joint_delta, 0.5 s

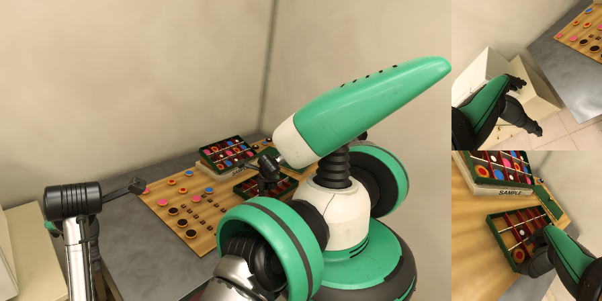R joints 112 54 -115 135 59 -101 137, 406 -216 62, 0 0 -100, 56 -83 0, 30, tips 15 16 125, 15 77 125, 7 44 74, -10 40 66, -21 39 59. L joints -26 60 77 133 85 -97 13, 334 428 247, 0 0 -100, -100 0 0, 96, tips 15 12 123, 21 -106 124, 4 -106 125, -13 -107 122, -28 -104 102. Torso joints 206. Base. Camera -135 485 689, 66 -60 -45, -65 -76 6

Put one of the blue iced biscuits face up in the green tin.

R515393530360518573365502t501498500i500502500m500500500r500500500l500501499 L502502503500503497501500 T498 B500500500
